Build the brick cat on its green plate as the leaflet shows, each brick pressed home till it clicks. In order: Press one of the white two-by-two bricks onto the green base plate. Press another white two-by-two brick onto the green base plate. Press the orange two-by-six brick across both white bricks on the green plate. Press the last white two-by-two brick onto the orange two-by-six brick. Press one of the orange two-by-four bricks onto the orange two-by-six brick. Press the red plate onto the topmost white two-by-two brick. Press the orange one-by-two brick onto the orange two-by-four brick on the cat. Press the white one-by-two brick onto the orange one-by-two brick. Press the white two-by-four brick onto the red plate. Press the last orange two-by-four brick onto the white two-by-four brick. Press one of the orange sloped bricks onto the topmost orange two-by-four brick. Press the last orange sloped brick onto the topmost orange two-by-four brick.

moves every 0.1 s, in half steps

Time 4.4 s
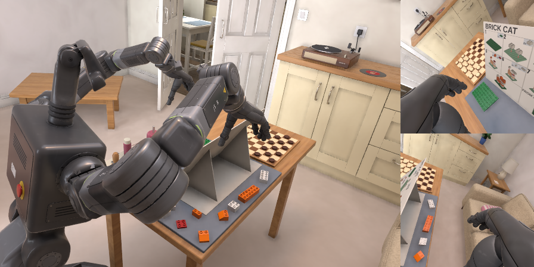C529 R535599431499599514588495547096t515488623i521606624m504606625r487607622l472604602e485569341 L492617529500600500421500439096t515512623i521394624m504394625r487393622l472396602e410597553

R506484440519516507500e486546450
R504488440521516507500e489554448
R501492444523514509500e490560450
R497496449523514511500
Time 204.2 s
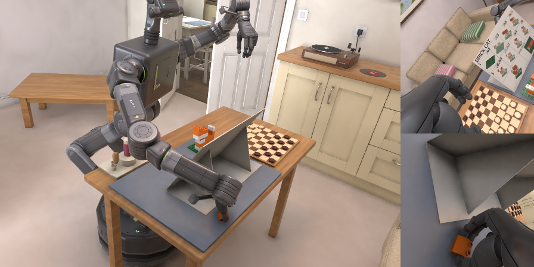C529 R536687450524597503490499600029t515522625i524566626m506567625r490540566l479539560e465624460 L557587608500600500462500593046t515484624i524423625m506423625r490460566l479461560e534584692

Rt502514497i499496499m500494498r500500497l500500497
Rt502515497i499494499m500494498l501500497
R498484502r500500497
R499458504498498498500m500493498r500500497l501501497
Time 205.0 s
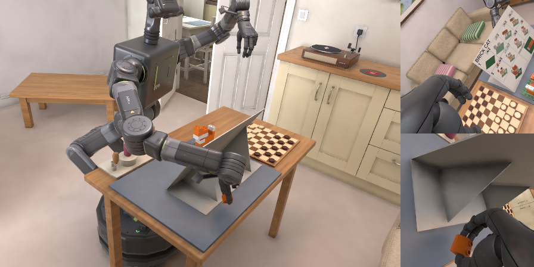C529 R538666454524597503489500599028t515524624i524566625m507566625r491540559l479540554e462618457 L557587608500600500462500593046t515484624i524423625m506423625r490460566l479461560e534584692

R525388540r499501498e511458495
R528392546e518464500
R530394550500502500500l500501499e522464503
R531398553e525464507
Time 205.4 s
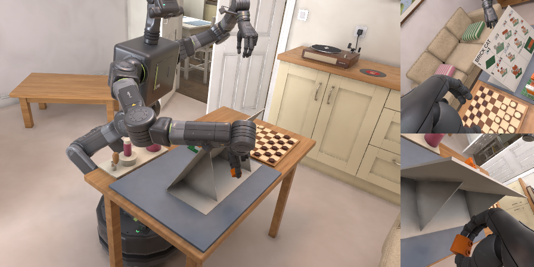C529 R543646463524597503490500600028t516524624i524566625m507566625r490540558l479540552e465610456 L557587608500600500462500593046t515484624i524423625m506423625r490460566l479461560e534584692

R531398557r500501499l500501499e531464510
R530400562e535462513
R525404570500498498500e535462513
R518408577500494498500r500502499
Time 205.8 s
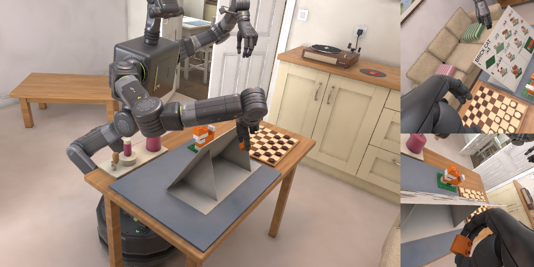C529 R549627475524597503489500599028t516524624i524566625m507566625r490541557l478541552e471603458 L557587608500600500462500593046t515484624i524423625m506423625r490460566l479461560e534584692

R505418583500486500500
R492430592500478500500
R479450600500470500500
R466474606500468500500
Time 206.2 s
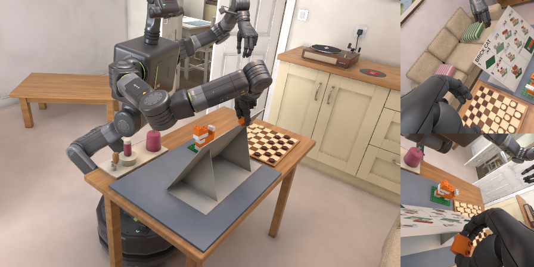C529 R548615491524597505477501597028t516524624i524566625m507566625r490543557l478541552e477598461 L557587608500600500462500593046t515484624i524423625m506423625r490460566l479461560e534584692

R458500607500468500500e507508505
R454520603502470500500t501512498i499495499m499494498l500501499e504516503
R452532603502472500500t501513497i499494499
R454542601502476500500t501514497m500493498
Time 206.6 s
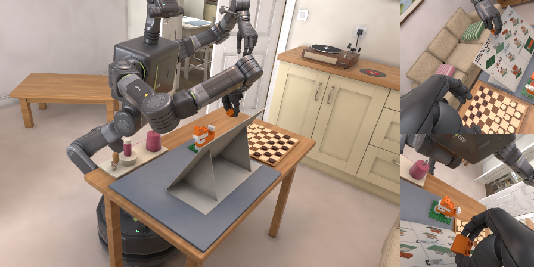C529 R539618515522597510455501589028t516524624i523566626m506566625r490543556l478542551e478601462 L557587608500600500462500593046t515484624i524423625m506423625r490460566l479461560e534584692

R455548599500478500500m500493498
R455552595500480500500r500500499
R453556595502480500500t500511498i500495499m500494498e516530514
R455556593502480500500t500510498
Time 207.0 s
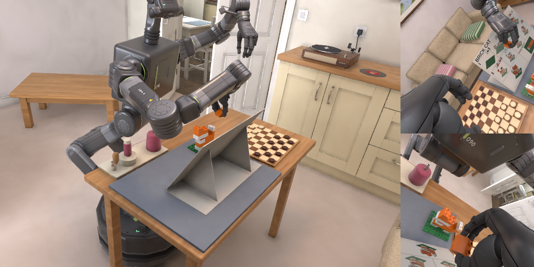C529 R530629534520597513443501582028t516524625i524566626m506566625r490543556l478542551e481607465 L557587608500600500462500593046t515484624i524423625m506423625r490460566l479461560e534584692

R455560593502480500500t500511498
R456562591500482500500
R458564587500484500500
R459568583500484500500t501510498i499496499m499495498
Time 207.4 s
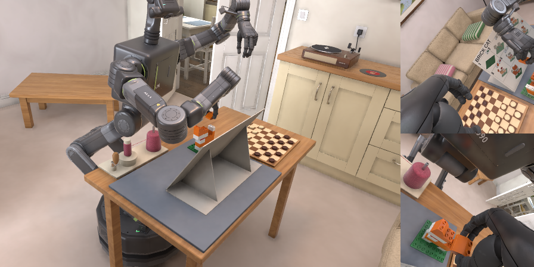C529 R522642552518597515434501575028t516524625i524566626m507566625r490543556l478542551e487614470 L557587608500600500462500593046t515484624i524423625m506423625r490460566l479461560e534584692

R465566570502486500500e522536531
R473558549502490498500t501511498i499495499m499494498
R487538524502494498500
R493518509
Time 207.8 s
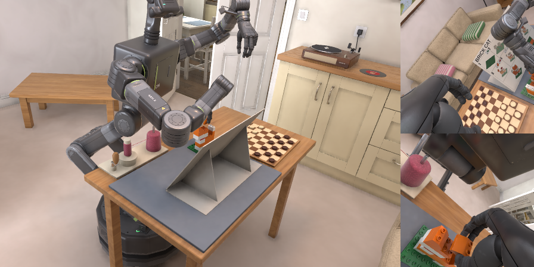C529 R518652561518597517429501570028t516524625i524566626m506566625r490543556l478542551e489620475 L557587608500600500462500593046t515484624i524423625m506423625r490460566l479461560e534584692

hold
R498498500500500500500
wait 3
R497498496
hold
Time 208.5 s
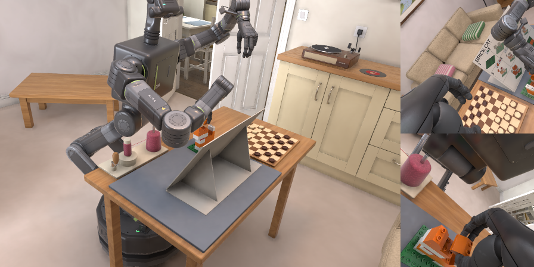C529 R518652561518597517429501570028t516524625i524566626m506566625r490543556l478542551e490621475 L557587608500600500462500593046t515484624i524423625m506423625r490460566l479461560e534584692

hold
hold
R498504500500494500500t500512497r500500501l500499501
R496510499502490500500t501519495i499491498m500491497
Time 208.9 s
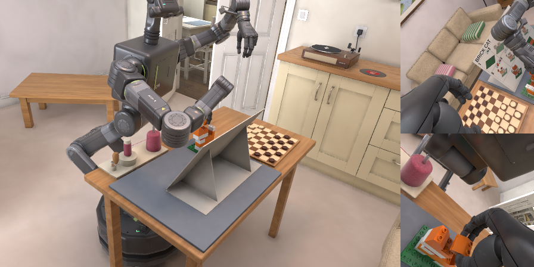C529 R518652560517597517428501570028t516524625i524566626m506566625r490543556l478542551e489621475 L557587608500600500462500593046t515484624i524423625m506423625r490460566l479461560e534584692

R496516501t501523494i499489497m500489496
R496520499500496500500
R498518500t501523493m500488495r499500499l501501500
R498516500
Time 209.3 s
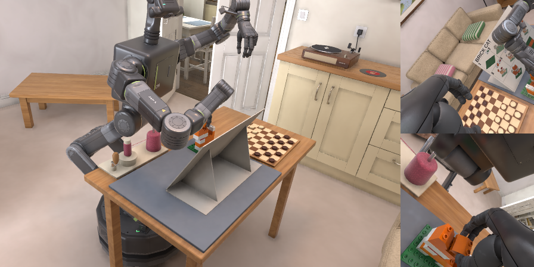C529 R518656561516597518426500567027t516525625i524566626m506566625r490543557l478541552e489623476 L557587608500600500462500593046t515484624i524423625m506423625r490460566l479461560e534584692

R498514500
R498512498
R498508498
hold
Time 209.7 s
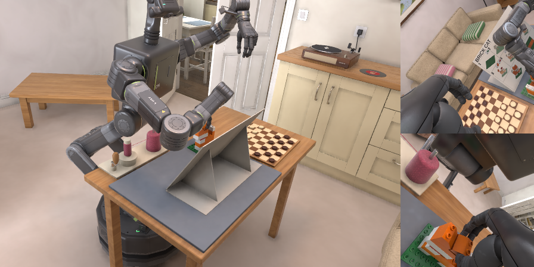C529 R518659561516597518426500567026t516525624i524566626m507566625r489543556l478542551e489624476 L557587608500600500462500593046t515484624i524423625m506423625r490460566l479461560e534584692

Rt502525492i498488496m499487495
Rt502528491i498486496m499485494
Rt503531489i498485495m499484493
hold
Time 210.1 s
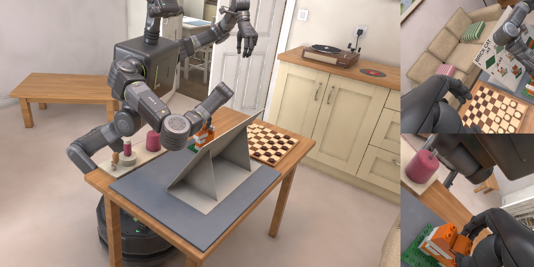C529 R518659561516597518426500567026t516525624i524566626m507565625r489543556l478542551e489624476 L557587608500600500462500593046t515484624i524423625m506423625r490460566l479461560e534584692

R498500500500498500500
R498502500500496500500
R498508500
R498514500
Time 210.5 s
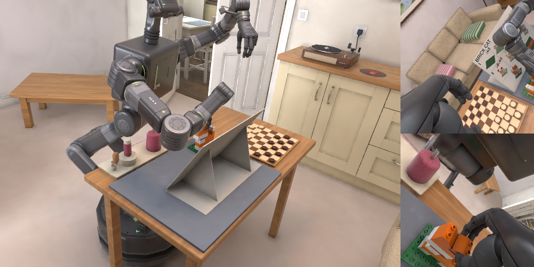C529 R518659561516597518425500566026t517525624i524566626m507565625r489543556l478542551e489624476 L557587608500600500462500593046t515484624i524423625m506423625r490460566l479461560e534584692

R498520500
R498522500
hold
Ri498485495m499486495
R498510498
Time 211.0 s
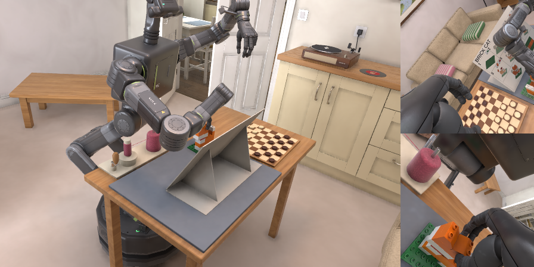C529 R518660561517597518425500566026t516524624i524565625m506564624r489543556l478542551e489625476 L557587608500600500462500593046t515484624i524423625m506423625r490460566l479461560e534584692

R498504498
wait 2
R498504500t502530490
R498500500t500515497i499493499m500493498
R498498500t500500499i500501500m500500501
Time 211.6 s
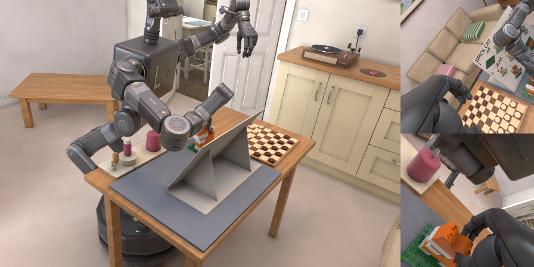C529 R518660561516597518425500566026t516524624i524565625m506565625r489543556l478542551e489625476 L557587608500600500462500593046t515484624i524423625m506423625r490460566l479461560e534584692

R498496500t500499500m500501500
R498496498t500499500i500502500m500502500
R498494498t500499500i500502500m500502499
R498492498t500498500i500503500m500503500
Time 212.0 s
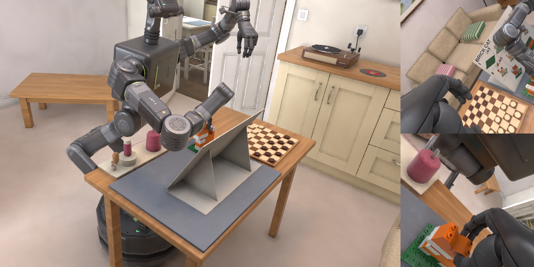C529 R518660561516597518425500566031t517522625i524568626m506567625r489543556l478542551e489625476 L557587608500600500462500593046t515484624i524423625m506423625r490460566l479461560e534584692

R498488500t499493500i500509500m500509500r500499504l500500502
R498482500t499489500i500514500m500514500l501498505
R498472500500510502500t499485500i500517500m500518500r501497504l500499503e503480494
R498464500498520502500t499483500i500518500m500518500r500499505l501498505
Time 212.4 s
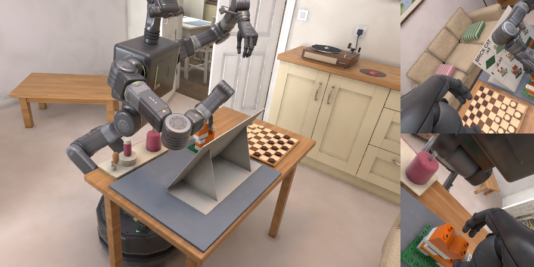C529 R518656561516597518426500567055t516511625i524581626m506581625r490541560l478540555e490623476 L557587608500600500462500593046t515484624i524423625m506423625r490460566l479461560e534584692

R496454497497532504500t500482500i500516500m500518500r500499505
R497446496497538504500t500486500i499512500m500515500
R497442492497542504500i499507500l500500502
R497442490497542504500i500505500r500500501l500500501
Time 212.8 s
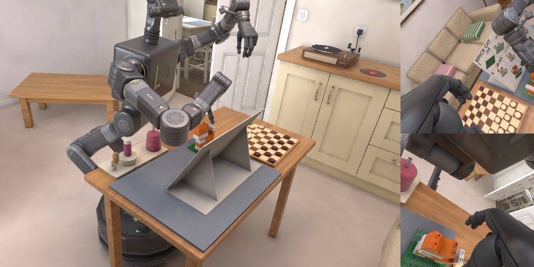C529 R518647560517598512444500583093t515493624i523599626m506601625r490540565l479539559e488617472 L557587608500600500462500593046t515484624i524423625m506423625r490460566l479461560e534584692

R498446488497542504500r500500501
R498448484497542504500
R499454480497542504500
R495456475499542506500
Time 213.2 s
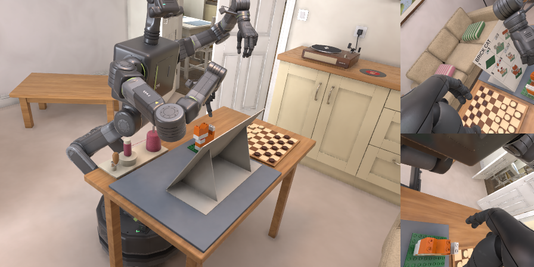C529 R518637557517598505470501595095t515492624i524602626m506602625r490540566l478539559e485611468 L557587608500600500462500593046t515484624i524423625m506423625r490460566l479461560e534584692

R494456467499542506500e466462469
R495454459499542506500
R492450451499542504500
R491448442499542504500
